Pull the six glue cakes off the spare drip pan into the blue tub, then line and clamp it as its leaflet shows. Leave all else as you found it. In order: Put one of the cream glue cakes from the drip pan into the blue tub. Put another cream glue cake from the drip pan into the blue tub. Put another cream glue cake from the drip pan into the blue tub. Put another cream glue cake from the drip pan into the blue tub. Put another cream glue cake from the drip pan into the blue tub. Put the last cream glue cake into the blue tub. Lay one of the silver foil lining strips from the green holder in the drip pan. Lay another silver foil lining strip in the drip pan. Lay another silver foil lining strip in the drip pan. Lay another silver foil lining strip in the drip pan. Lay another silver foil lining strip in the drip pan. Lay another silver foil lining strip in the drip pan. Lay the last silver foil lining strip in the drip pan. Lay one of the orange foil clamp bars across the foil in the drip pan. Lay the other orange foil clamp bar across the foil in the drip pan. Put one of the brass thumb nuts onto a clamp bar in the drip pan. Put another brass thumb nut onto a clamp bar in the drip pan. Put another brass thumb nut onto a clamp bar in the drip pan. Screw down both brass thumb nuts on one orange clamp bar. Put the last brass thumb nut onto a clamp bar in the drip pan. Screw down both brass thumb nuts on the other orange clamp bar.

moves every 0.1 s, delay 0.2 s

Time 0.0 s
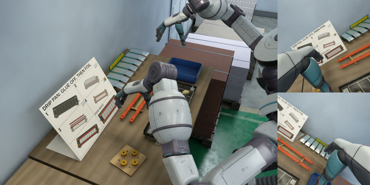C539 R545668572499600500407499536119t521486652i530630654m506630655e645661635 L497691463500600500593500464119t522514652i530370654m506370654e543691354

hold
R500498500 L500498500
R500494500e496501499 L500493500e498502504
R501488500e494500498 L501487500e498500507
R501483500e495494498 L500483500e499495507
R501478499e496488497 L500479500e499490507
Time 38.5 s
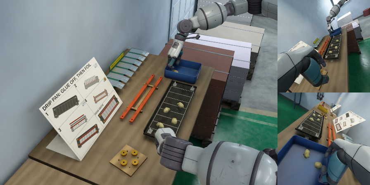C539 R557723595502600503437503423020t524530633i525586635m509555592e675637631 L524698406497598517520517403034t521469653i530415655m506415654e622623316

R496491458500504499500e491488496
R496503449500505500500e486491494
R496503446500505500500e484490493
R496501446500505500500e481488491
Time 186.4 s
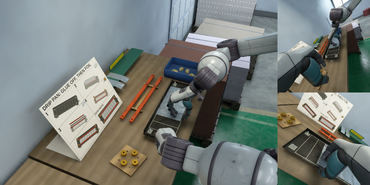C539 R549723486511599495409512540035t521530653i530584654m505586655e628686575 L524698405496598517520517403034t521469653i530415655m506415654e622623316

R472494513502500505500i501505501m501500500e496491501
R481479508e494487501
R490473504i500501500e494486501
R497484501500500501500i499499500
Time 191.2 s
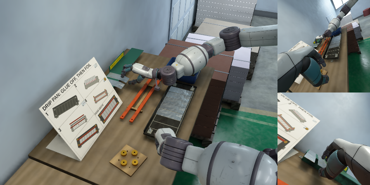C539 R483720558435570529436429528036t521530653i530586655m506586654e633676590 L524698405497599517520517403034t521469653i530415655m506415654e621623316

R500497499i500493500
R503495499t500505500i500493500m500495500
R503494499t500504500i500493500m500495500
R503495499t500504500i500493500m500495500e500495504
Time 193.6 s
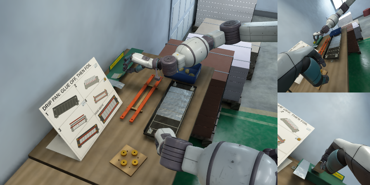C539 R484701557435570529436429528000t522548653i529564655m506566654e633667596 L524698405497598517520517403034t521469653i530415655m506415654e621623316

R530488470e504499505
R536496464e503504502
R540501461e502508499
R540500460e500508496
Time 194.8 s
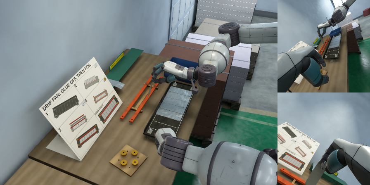C539 R522689510435570529436429528000t522548653i529564655m506566654e629670589 L524698405497599517520517403034t521469653i530415655m506415654e621623316

R509503457e483507466
R508505466e488507473
R506506479
R504507489
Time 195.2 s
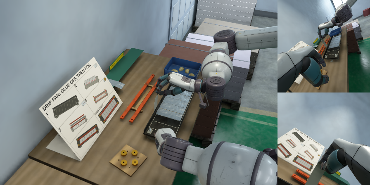C539 R526690488435570529436429529000t522548653i529564655m506566654e620674573 L524698405497599517520517403034t521469653i530415655m506415654e621623316

R503509495
R503510498
R502507499
hold
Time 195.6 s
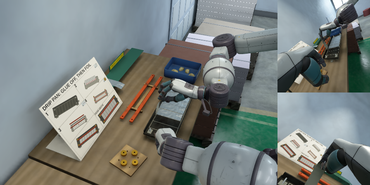C539 R528693482435570529436429529000t522548653i529564655m506566654e618676567 L524698405497598517520517403034t521469653i530415655m506415654e621623316

hold
hold
hold
R497508502499501500500
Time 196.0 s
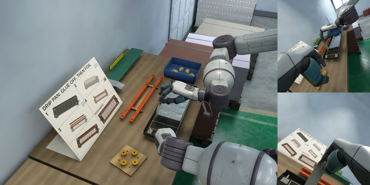C539 R528695482435570529436429529000t522548653i529564655m506566654e619677567 L524698405497598517520517403034t521469653i530415655m506415654e622623316

R495515503498502500500e502506498
R500519501498502499500e503508497
R507518497498501497500e504510497
R514518494496500493500e504512497
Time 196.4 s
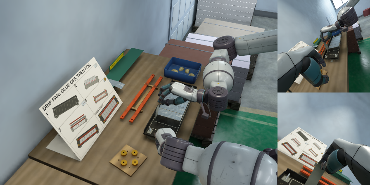C539 R527698482436571529436429531000t522548653i529564655m506566654e619679567 L524698405497598517520517403034t521469653i530415655m506415654e621623316

R517516492495500490500e504511497
R518514492495500487500
R516514493494500486500
R512514495493501485500t502510497i500491497
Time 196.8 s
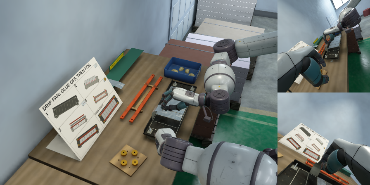C539 R532706480443578525430437535000t522548653i529564655m506566654e621684565 L524698405497598517520517403034t521469653i530415655m506415654e621623316

R509514496493501483500e503508496
R506512497493500483500
R504512498493500483500
R503513499493500482500
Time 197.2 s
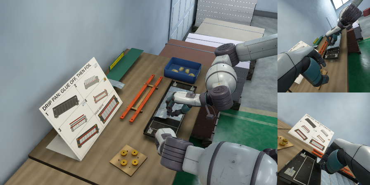C539 R539713477462591517419458540000t522548653i530564655m506566654e623688564 L524698405497598517520517403034t521469653i530415655m506415654e622623316

R502512499493500483500e501505496
R501511500492500483500
R499511500493500484500
R499510500494500487500
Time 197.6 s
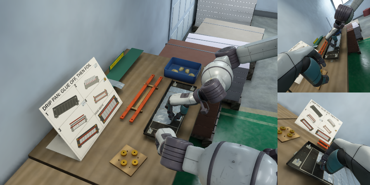C539 R542719476487599507411485543000t522548653i530564655m506566654e624691561 L524698405497598517520517403034t521469653i530415655m506415654e621623316

R501510499496500491500
R501508499498500495500
R500505499t502509497i500494497m500498499
R501504499t501503499i500498499m500499500
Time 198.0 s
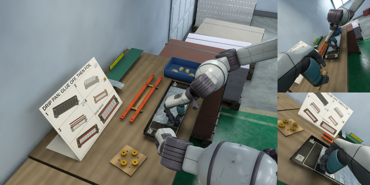C539 R543723476507600498410507544000t522548653i530564655m506566654e625694559 L524698405497598517520517403034t521469653i530415655m506415654e622623316

R502504499t501500500i500501500m500501500
R503503498t500499500
R504503498i500501500m500502500
R504503498t500499500i500501500
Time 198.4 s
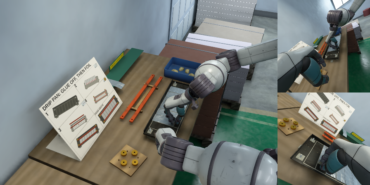C539 R543724476507600497411508544000t522546653i530564654m506566654e625694559 L524698405497598517520517403034t521469653i530415655m506415654e621623316

R505503498t500498500i500503500m500504500
R505502497t500493499i500508499m500507500
R505502497t500489499i500514499m500510500
R505502497t500484499i499518499m500511501
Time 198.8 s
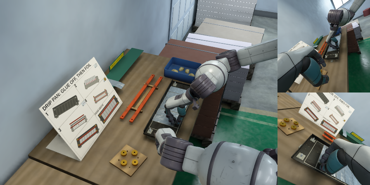C539 R544724475507600497411508544003t522545654i530568655m506568654e625695559 L524698405497598517520517403034t521469653i530415655m506415654e621623316

R505502498t500481499i499520499m500512501
R504501498t500487500i499515500m500511501e499498501
Rt500499500i500509500
Rt500505501i500504501m500505500
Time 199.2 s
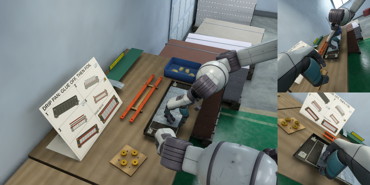C539 R546724474508600497410508544031t521530652i529584653m506580654e625695559 L524698405497598517520517403034t521469653i530415655m506415654e622623316

Ri501501501m500501500
Ri501500502
R501501500t500497500i501503501m500503500
R506501497499499499500i500504501m500502500
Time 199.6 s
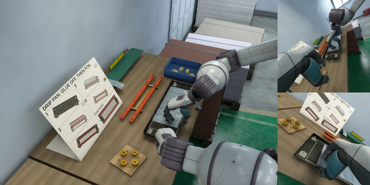C539 R546724474508600497410508544038t521530653i529590653m506587654e625695559 L524698405497598517520517403034t521469653i530415655m506415654e622623316

R512501495499498498500i500504501
R515501494499497497500i500500501e499494506
R511502495499497497500t500502500i500502500m500499500e495486510
R492502503t500501500i500499500m500500501e494486508
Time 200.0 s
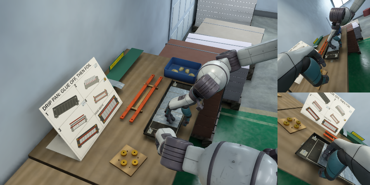C539 R548723473508600496410509543044t521527653i530595654m506589654e626695559 L524698405497598517520517403034t521469653i530415655m506415654e621623316

R475502511t500505500i500496500m500499500e495490503
R466502515500500500500t501509498i500495499m500497499e495491502
R465502515500500502500t501511498i500494499m500496499e495491501
R466502515501500504500t501509498i500496499m500496499e496492501
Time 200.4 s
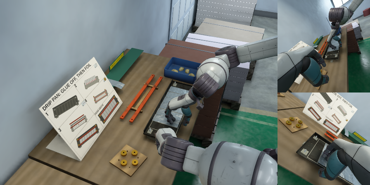C539 R546723474511599496409511540041t521529653i530592654m506589655e623690562 L525698405497598517520517403034t521469653i530415655m506415654e622623316

R469497514502500505500t500506499i500498500e495491501
R478483510501500504500t500503500i500498500m500498500e493487501
R487472506t499490502i500501501m500502501e493485502
R494479502
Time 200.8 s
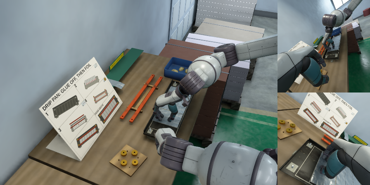C539 R531723480507600497409507540024t523540651i530586653m506584653e621686562 L524698405497599517520517403034t521469653i530415655m506415654e621623316

R499495500t499490502i500501501
R500500500
hold
hold
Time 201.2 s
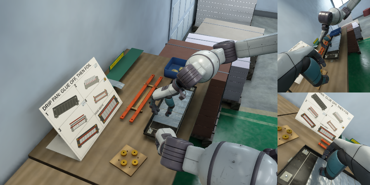C539 R528716482505600497409506540034t521531653i530586654m506586654e619682563 L524698405497598517520517403034t521469653i530415655m506415654e622623316

R500500502501500502500
R498497510504500508500
R495493519506501514500
R493492525507500516500
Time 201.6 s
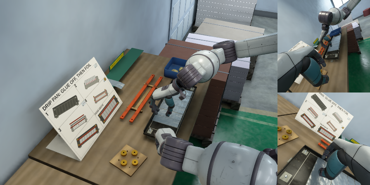C539 R528716482504600498408504540036t521530653i530586654m506586654e619682563 L524698405497598517520517403034t521469653i530415655m506415654e622623316

R493492525507500517500
R493493525507500517500e511496523
R493494524507500517500e511496523
R493493524507500517500e511498521
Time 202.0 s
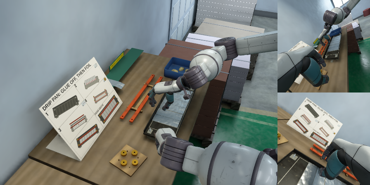C539 R524712492481598508411480540036t521529653i530586654m506586654e623681572 L524698405497598517520517403034t521469653i530415655m506415654e622623316

R493495524508500517500e512500519
R493493525508500518500e512499518
R492494525507500517500e512500517
R489496526506500515500e511500515
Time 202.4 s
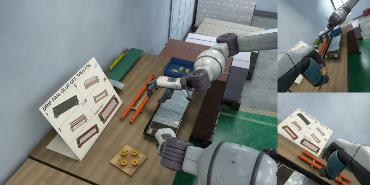C539 R520708503457588519419453536036t521529653i530586654m506586654e628680581 L524698405497598517520517404034t521469653i530415655m506415654e622623316

R483496528506500513500e509498513
R475497530504500509500e505496510
R467498532502500505500e502494507
R462498533e498491504
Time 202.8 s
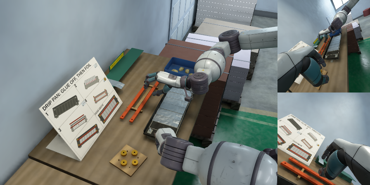C539 R515705515439574527432433530036t521529653i530586654m506586654e632679587 L524698405497598517520517403034t521469653i530415655m506415654e622623316

R459498534500500501500e496489502
R459499534e494490500
R461498531e494491498
R476499519e496495498
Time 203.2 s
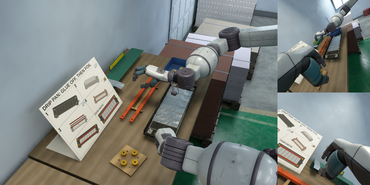C539 R499704530436571529435430529036t521529653i530586654m506586654e632676589 L524698405497599517520517403034t521469653i530415655m506415654e622623316

R492500507e499498500
hold
hold
hold
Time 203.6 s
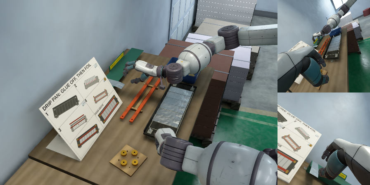C539 R488704539436571529435430529036t521529653i530586654m506586654e630673588 L524698405497599517520517403034t521469653i530415655m506415654e621623316

hold
hold
hold
R492514503
R484530506
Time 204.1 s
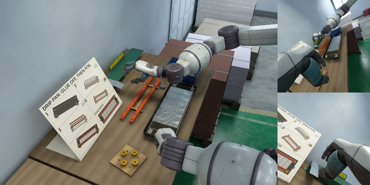C539 R488704539435571529435429529036t521529653i530586654m506586654e630673588 L524698405497598517520517403034t521469653i530415655m506415654e621623316

R480538508e495513483
R480534508e494510483
R483522508e494506486
R486514506e494504489
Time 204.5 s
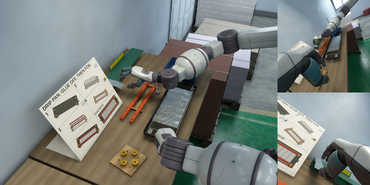C539 R481716541436571529435429529036t521529653i530586654m506586654e628677584 L524698405497599517520517403034t521469653i530415655m506415654e622623316

R487505507500500501500e494500491
R488504506t500503500i500499500m500499500
R493501502t500506500i500495500m500495500
R500498500t500506500
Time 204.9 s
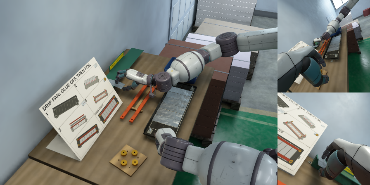C539 R475721544435571529436429529036t521530653i530586654m506586654e626679578 L524698405497598517520517403034t521469653i530415655m506415654e621623316

R503495500t500505500i500495500m500495500
R503494500t500504500i500495500m500495500
R503495499t500504500i500495500m500495500
R503495498t500504500i500495500m500495500
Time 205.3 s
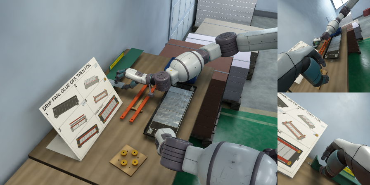C539 R475720545435570529436429529024t521536653i530581655m506580654e625678578 L524698405497598517520517403034t521469653i530415655m506415654e621623316

R502495498t500504500i500495500m500495500
R502495498t500504500i500495500m500495500
R503495499t500505500i500495500m500495500
R503495499t500505500i500495500m500495500
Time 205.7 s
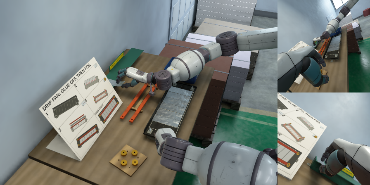C539 R476718544435570529436429529013t522541653i530574655m506574654e626678579 L524698405497598517520517403034t521469653i530415655m506415654e622623316

Rt500505500i500495500m500495500
Rt500505500i500494500m500495500
Rt500505500m500496500
Rt500501499i500499499m500500499
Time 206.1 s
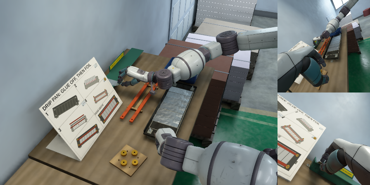C539 R477716543435570529436429529001t522547653i530568655m506568655e626677580 L524698405497598517520517403034t521469653i530415655m506415654e622623316

Rt500505498i500497498m500499499
Rt501510496i500494497m500497498
Rt501512496i500492497m500496498
hold
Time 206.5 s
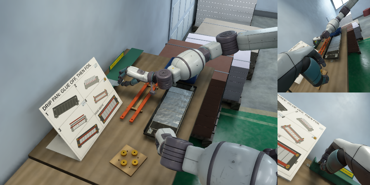C539 R477716544435570529436429529000t522548653i530567654m506567654e626677580 L524698405497598517520517403034t521469653i530415655m506415654e621623316

R501496500t501510497
R502477499e498487508
R504457498e498478513
R507448496e499475514
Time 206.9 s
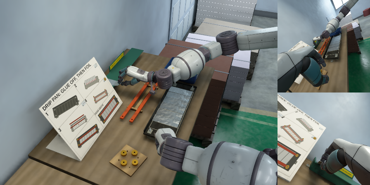C539 R477715544435571529436429529000t522549653i530566654m506567654e626677580 L524698405497598517520517403034t521469653i530415655m506415654e621623316

R511450495e501478514
R518462492e503485514
R526475488e507491514
R535487483e510499513
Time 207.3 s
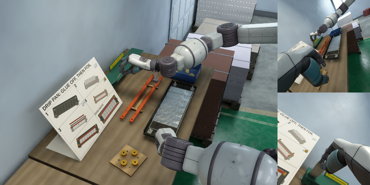C539 R481694542435570529436429529000t522549653i530566654m506567654e626668586 L525698405497598517520517403034t521469653i530415655m506415654e622623316

R543494479e512504513
R548501476e512508511
R548500476e510508509
R546500474e507508504
